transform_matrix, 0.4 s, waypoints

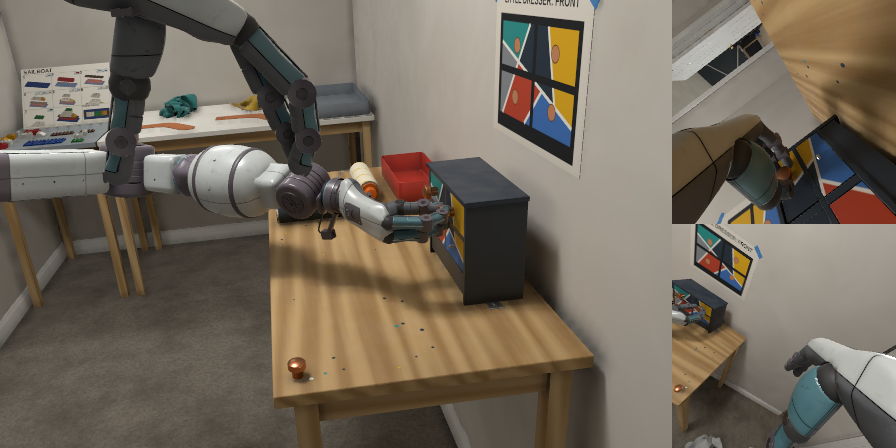R 686 -248 415, 0 0 -100, 100 0 0, 119, tips 21 -14 152, 30 130 154, 6 130 155. L 996 217 153, 100 1 1, -1 100 9, 16, tips 22 -40 153, 34 -76 154, 9 -76 154. Base. Camera 749 -717 536, 7 92 -38, 99 -10 -7
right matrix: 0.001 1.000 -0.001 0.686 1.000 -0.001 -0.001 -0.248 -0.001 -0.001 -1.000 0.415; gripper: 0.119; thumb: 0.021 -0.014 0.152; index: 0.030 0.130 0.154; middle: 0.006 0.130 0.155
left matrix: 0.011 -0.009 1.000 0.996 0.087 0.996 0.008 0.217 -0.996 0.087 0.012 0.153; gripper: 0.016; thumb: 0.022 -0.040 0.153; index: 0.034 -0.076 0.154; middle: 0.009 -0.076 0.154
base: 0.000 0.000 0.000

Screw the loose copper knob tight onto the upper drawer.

right matrix: 0.000 1.000 -0.001 0.687 1.000 0.000 0.001 -0.250 0.001 -0.001 -1.000 0.415
left matrix: -0.005 -0.005 1.000 0.997 0.720 0.694 0.007 0.215 -0.694 0.720 0.000 0.154; gripper: 0.001; thumb: 0.024 -0.066 0.144; index: 0.031 -0.064 0.150; middle: 0.008 -0.064 0.149
